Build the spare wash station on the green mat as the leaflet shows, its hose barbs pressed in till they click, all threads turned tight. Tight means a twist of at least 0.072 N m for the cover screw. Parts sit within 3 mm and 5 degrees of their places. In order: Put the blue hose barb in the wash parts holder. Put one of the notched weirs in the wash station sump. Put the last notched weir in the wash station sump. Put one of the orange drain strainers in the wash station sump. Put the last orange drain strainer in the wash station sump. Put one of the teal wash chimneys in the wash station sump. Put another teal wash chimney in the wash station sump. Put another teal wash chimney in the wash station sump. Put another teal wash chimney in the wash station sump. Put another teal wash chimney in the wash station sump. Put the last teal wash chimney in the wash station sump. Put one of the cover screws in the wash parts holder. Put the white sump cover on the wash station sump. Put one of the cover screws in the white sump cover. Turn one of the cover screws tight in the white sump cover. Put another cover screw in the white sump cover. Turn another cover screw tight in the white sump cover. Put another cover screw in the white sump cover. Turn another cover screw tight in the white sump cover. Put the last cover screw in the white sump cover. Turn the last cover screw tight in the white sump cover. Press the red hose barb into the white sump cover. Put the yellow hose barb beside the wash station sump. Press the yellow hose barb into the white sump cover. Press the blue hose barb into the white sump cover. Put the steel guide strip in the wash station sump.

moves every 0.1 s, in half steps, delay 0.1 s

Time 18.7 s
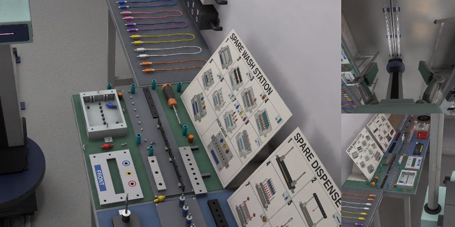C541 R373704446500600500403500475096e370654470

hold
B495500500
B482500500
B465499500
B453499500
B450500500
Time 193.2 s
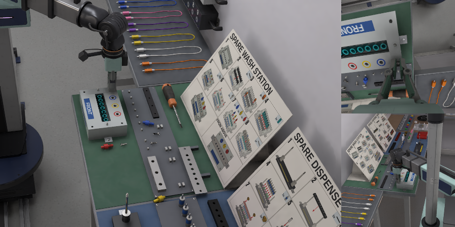C541 R477768586500600500489500599008e455709597

R500500500500568500500
R500500500500550500500
hold
hold
hold
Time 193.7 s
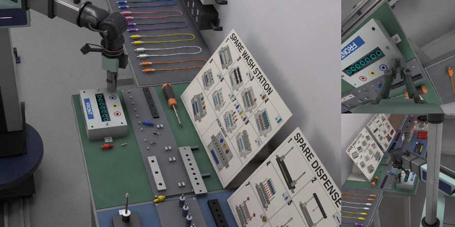C541 R477768586500600500525500597008e455709597

hold
hold
R500500500500500500510
R500500500500500500507
hold
hold
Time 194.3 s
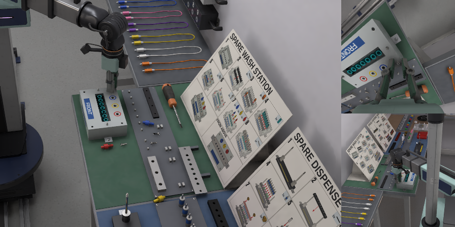C541 R477768586500600500526500597018e455709597

R500494500
R500484500
R500466500
R499448498500498500500
R501446494500488500500
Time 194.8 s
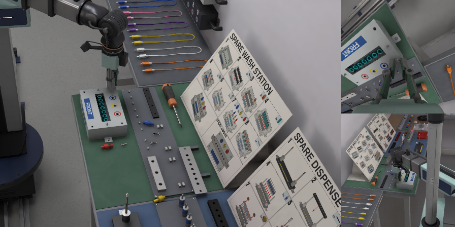C541 R477764586500600500526500597015e455707597

R502458486500472500500
R506476475500450500500
R507492464500426500500
R509502454500406500500
R509506447500392500500
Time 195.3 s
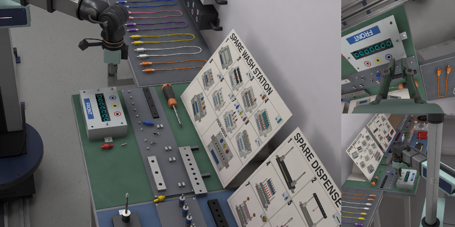C541 R478758582500600500496500600015e456700594

R509508444500386500500
R511508443500384500500
R511508443500384500500
R511510443500382500500
R511510443500382500500
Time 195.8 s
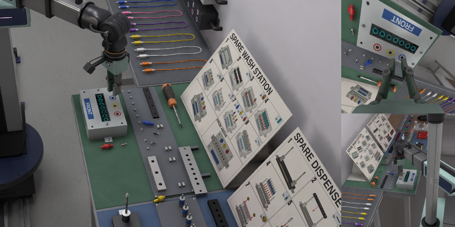C541 R480759571500600500427500568015e458702585

R509510444500382500500
R509508444500382500500
R509508444500382500500
R511508443500382500500
R511508443500384500500
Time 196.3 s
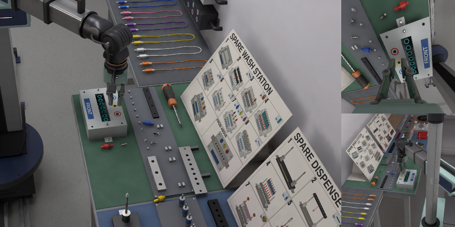C541 R482761560500600500400500492015e461703574

R511508443500384500500
R511508443499382498500
R511508443499382498500
R509508441499382498500
R509508444500382500500
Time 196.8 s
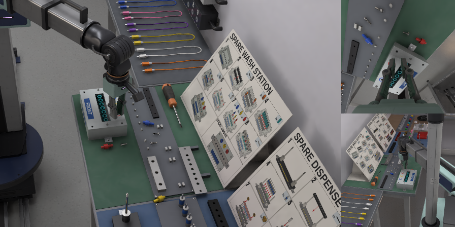C541 R484763548500600500437500422015e464705564

R511508443500382500500
R509508444500384500500
R510508446500386500500
R508512450499398498500
R507518458499414498500
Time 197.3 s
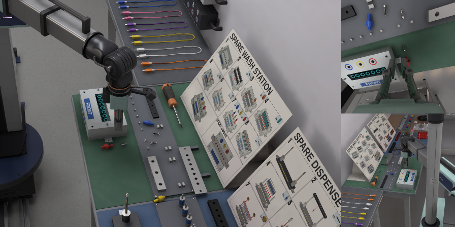C541 R486765537500600501513501401015e466706553

R505528471499438498500
R503540482498460501500
R502540490
hold
R502512499500496500500
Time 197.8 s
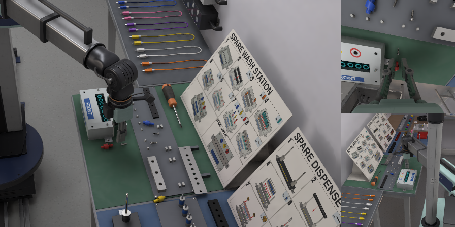C541 R487771532500600500547500412015e468711547

R500504500
hold
hold
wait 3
R501506502500504500500
R501516502
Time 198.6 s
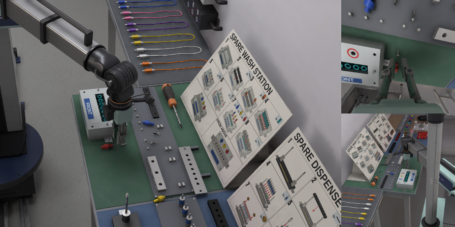C541 R487772531500600500548500412015e468713547

R501530502500504500500
R500540500
R500538500
R500528500
hold
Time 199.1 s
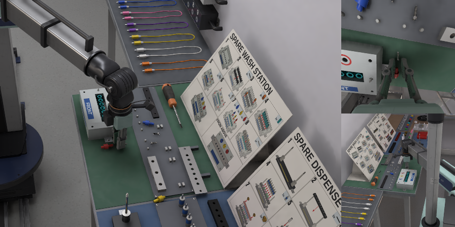C541 R487778532500600500546500411015e468717547

hold
hold
R500502500500500500485
hold
hold
hold
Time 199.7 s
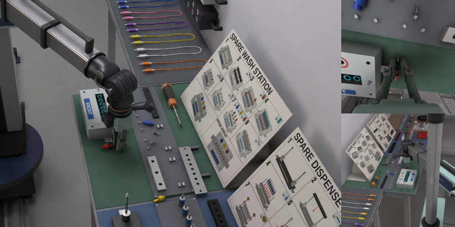C541 R487779532500600500546500411008e468719547

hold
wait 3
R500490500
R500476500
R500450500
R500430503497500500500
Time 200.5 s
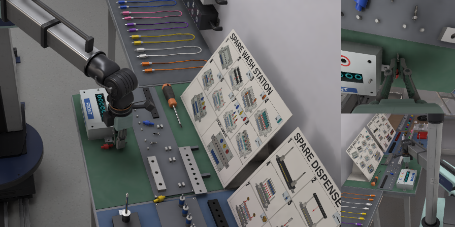C541 R487777532500600500546500411008e468718547

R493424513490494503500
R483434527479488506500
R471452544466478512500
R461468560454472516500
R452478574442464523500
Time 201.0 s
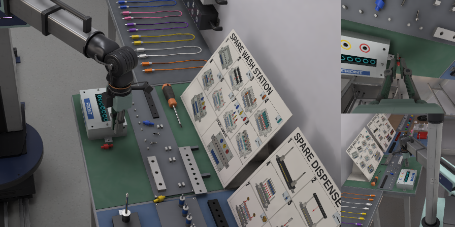C541 R484765536497599488553492416009e467707555

R446480587435462531500
R441480593432460537500
R440478594433460541500
R440478594434462545500
R441476596434466548500
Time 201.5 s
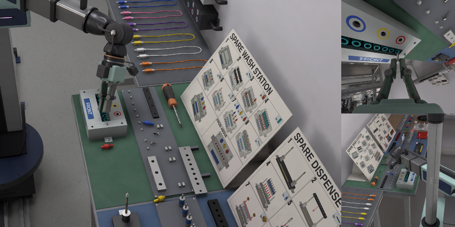C541 R473760554485582444577474442008e460710592

R441476596434470553500
R443476595434474555500
R444478591439478554500
R449482584444484552500
R458502572454488545500
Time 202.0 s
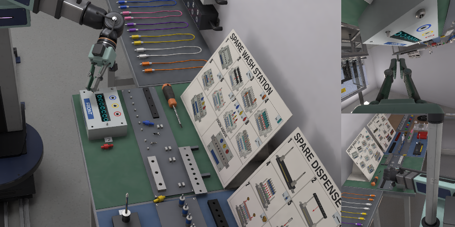C541 R461756573477541412594486469008e452725626

R467526557463492537500
R477546539474496526500
R488554523
R495540509
hold
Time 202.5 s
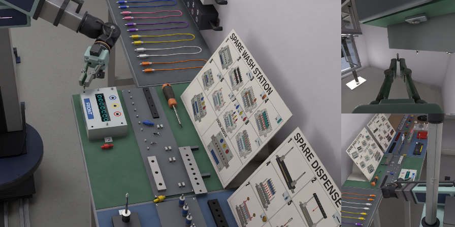C541 R456762582475516404597500475008e447742639

R500508500
hold
R500502500
hold
hold
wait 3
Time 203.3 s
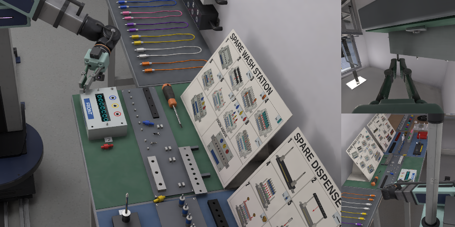C541 R456764582475516404597500475008e447745640

R500502500
R500506500
R500510500
R502514499498500501500
R502514499
R502514499
R500510500
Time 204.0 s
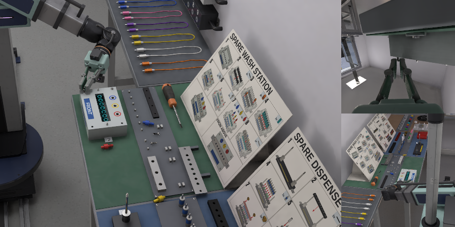C541 R456766582475515404597500475008e447747639

R500508500
hold
R500502500
hold
hold
